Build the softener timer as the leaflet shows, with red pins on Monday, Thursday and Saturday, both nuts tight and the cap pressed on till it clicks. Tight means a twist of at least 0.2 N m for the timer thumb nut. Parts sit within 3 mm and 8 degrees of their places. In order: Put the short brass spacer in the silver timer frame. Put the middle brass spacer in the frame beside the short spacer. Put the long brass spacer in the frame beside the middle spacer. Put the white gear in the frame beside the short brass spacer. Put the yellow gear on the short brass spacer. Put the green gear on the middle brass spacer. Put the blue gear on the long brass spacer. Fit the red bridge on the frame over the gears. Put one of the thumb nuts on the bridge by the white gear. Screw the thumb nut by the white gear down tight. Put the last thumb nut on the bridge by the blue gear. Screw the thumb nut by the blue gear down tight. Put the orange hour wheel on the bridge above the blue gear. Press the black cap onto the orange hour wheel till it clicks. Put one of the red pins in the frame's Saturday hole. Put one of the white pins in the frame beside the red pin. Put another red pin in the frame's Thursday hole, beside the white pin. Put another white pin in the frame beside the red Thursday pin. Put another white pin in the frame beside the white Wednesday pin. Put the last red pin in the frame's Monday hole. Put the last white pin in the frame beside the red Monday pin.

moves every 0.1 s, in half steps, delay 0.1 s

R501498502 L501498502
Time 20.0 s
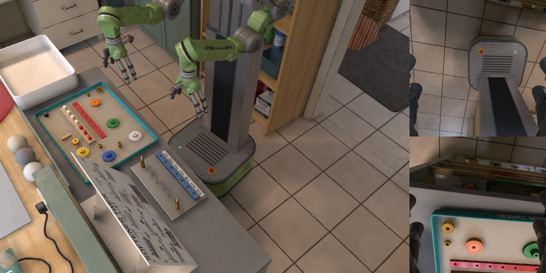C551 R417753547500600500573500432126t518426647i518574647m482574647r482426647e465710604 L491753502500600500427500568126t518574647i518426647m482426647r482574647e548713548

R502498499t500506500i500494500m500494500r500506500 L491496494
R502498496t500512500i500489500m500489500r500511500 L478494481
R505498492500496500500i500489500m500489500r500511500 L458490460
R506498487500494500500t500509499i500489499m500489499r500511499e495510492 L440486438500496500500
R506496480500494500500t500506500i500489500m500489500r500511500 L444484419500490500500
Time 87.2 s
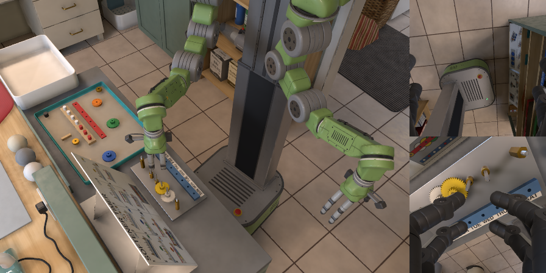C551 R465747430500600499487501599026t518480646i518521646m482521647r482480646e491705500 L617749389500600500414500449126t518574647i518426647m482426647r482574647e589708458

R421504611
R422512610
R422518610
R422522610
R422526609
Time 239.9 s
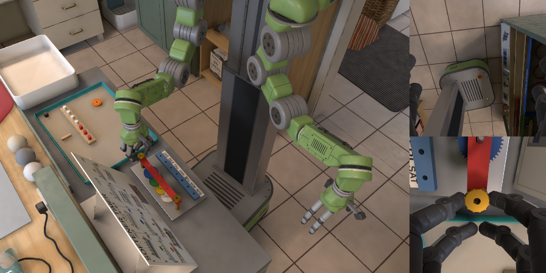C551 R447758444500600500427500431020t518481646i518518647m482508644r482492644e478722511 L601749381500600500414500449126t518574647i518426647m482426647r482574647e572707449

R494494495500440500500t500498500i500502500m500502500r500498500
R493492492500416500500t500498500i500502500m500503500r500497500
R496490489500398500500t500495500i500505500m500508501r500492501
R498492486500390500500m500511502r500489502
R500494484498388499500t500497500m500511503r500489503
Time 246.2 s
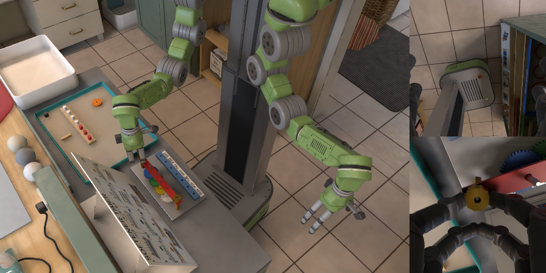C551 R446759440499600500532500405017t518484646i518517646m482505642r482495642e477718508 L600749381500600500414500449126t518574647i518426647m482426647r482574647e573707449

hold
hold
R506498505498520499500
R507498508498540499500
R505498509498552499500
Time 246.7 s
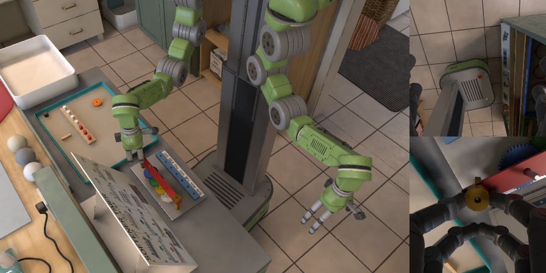C551 R446759440500600500520500402017t518484646i518517646m482505642r482495642e477718508 L600749381500600500414500449126t518574647i518426647m482426647r482574647e573707449

R505498509500552500500
R507498508500534500500
R507498503501514498500
Re500490503
hold
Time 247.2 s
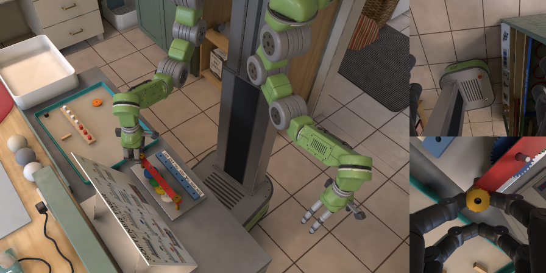C551 R446759442500600500491500400017t517484646i518517646m482505642r482495642e477720509 L601749381500600500414500449126t518574647i518426647m482426647r482574647e573707449

R504498501498500499500t501525487i499466481
hold
hold
R506498502500516500500
R506498505500530500500i499466481
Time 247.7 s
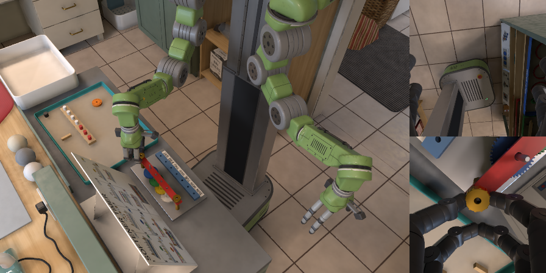C551 R446759442500600500490500400017t517484646i518517646m482505642r482495642e477720509 L601749381500600500414500449126t518574647i518426647m482426647r482574647e573707449

R507498508500540500500i499466481
R507498508498540499500i499466482
R506498505498528499500i498466482
Ri498466482
Rt503525488i498466482
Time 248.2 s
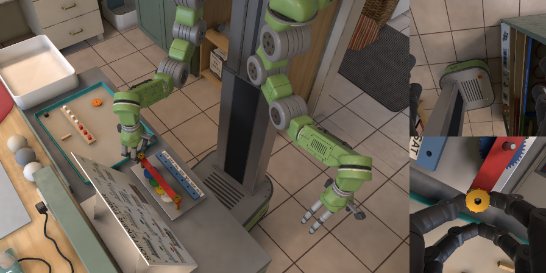C551 R446759443500600500463500407018t516484646i518517646m482505642r482495642e477721510 L601749381500600500414500449126t518574647i518426647m482426647r482574647e573707449

Ri498466482
Rt502519492i498473488m500483491r500517491
Rt500507498i499490497m500494498r500506498
R504496501t499500500i500501500m500501500r500499500
Rt500499500i500501500r500499500
R503496500t500498499i500501499m500501499r500499499
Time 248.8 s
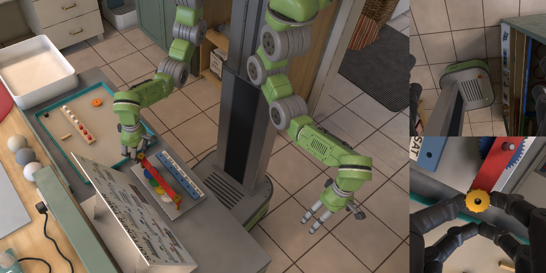C551 R447759443500600500463500407021t516482647i518519647m482507643r482493643e477721509 L601749381500600500414500449126t518574647i518426647m482426647r482574647e573707449

R502482501t500498499i500501499m500502499r500498499
R496468505t501495499i500505500m500508501r500492501
R482462516500498500500t502489500i500511501m500517503r500483503
R462468531500496500500t502487501i500513501m500521504r500479504
R438476552500494500500t501492500i500509500m500517503r500482503
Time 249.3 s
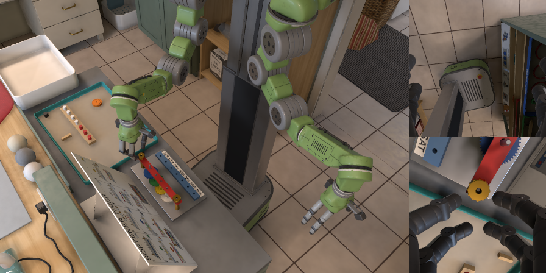C551 R445753444500600500464500407037t517473646i518526647m482517644r482483644e477718509 L601749380500600500414500449126t518574647i518426647m482426647r482574647e573707449

R418488573500492500500m500511502
R408498590500490500500
R407504597502488501500m500503500r500497500
R412508601502488501500
R416512605502486501500
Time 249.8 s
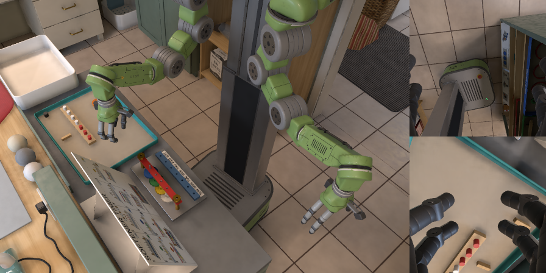C551 R423751464500600499471499404049t518468646i518533646m482532647r482468647e472715517 L601749381500600500414500449126t518574647i518426647m482426647r482574647e573707449

R419516607502486501500
R423520610502484501500
R427522613502484501500
R430524616502486501500
R436528618502488501500
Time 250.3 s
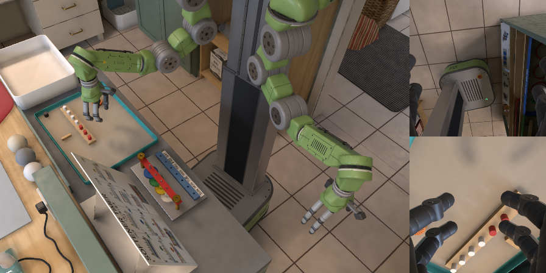C551 R403756492501600499484499401049t518468646i518533646m482532646r482467647e468716526 L601749381500600500414500449126t518574647i518426647m482426647r482574647e573707449

R442532617502488501500
R451534609502488501500
R460536598502490501500
R473542576
R483542553502496501500
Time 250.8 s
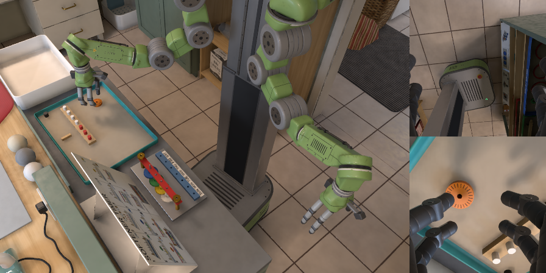C551 R390764519501600499494499400049t518468646i518533646m482532646r482467647e464718533 L601749381500600500414500449126t518574647i518426647m482426647r482574647e573707449

R492538527
R497530510
R502518501500500503500
hold
hold
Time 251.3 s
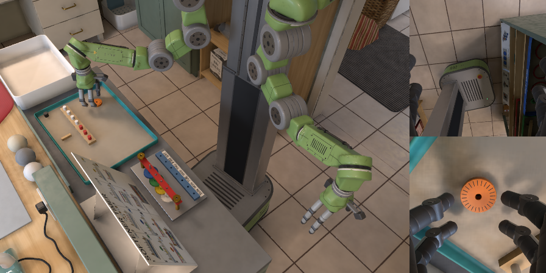C551 R389772524500600500495500400049t518468646i518533646m482532646r482467647e463722535 L601749381500600500414500449126t518574647i518426647m482426647r482574647e573707449

R502498501
Re498512499
R499506502
R497512500
R497512500
